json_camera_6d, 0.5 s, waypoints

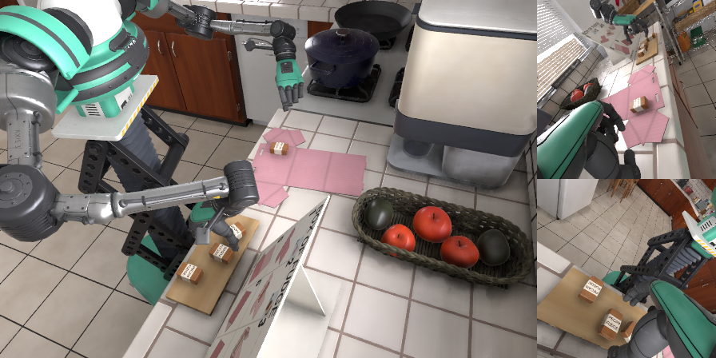R -109 130 779, 17 70 70, -87 -23 44, 72, tips 14 4 124, 24 90 126, 6 91 125, -10 40 66, -22 39 60. L 50 -213 1101, 8 80 60, -6 -59 80, 18, tips 17 -24 106, 17 -70 108, 6 -43 74, -10 -40 66, -21 -39 60. Base. Camera 723, -8 -68 -72
{"right": {"position": [-0.109, 0.130, 0.779], "rotation": [-0.469, 0.681, -0.563, -0.866, -0.229, 0.444], "gripper": 0.072, "thumb": [0.014, 0.004, 0.124], "index": [0.024, 0.090, 0.126], "middle": [0.006, 0.091, 0.125], "ring": [-0.010, 0.040, 0.066], "little": [-0.022, 0.039, 0.060]}, "left": {"position": [0.050, -0.213, 1.101], "rotation": [-0.995, 0.102, 0.001, -0.060, -0.594, 0.803], "gripper": 0.018, "thumb": [0.017, -0.024, 0.106], "index": [0.017, -0.070, 0.108], "middle": [0.006, -0.043, 0.074], "ring": [-0.010, -0.040, 0.066], "little": [-0.021, -0.039, 0.060]}, "base": [0.000, 0.000, 0.000]}

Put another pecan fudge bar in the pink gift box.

{"right": {"position": [-0.108, 0.161, 0.813], "rotation": [-0.470, 0.680, -0.563, -0.865, -0.230, 0.445], "gripper": 0.061, "thumb": [0.015, 0.013, 0.124], "index": [0.024, 0.086, 0.126], "middle": [0.006, 0.085, 0.125], "ring": [-0.010, 0.040, 0.065], "little": [-0.022, 0.040, 0.059]}, "left": {"position": [0.050, -0.213, 1.101], "rotation": [-0.995, 0.102, 0.001, -0.060, -0.593, 0.803], "gripper": 0.018, "thumb": [0.016, -0.023, 0.106], "index": [0.017, -0.070, 0.107], "middle": [0.006, -0.043, 0.074], "ring": [-0.009, -0.040, 0.066], "little": [-0.021, -0.038, 0.060]}, "base": [0.000, 0.000, 0.001]}
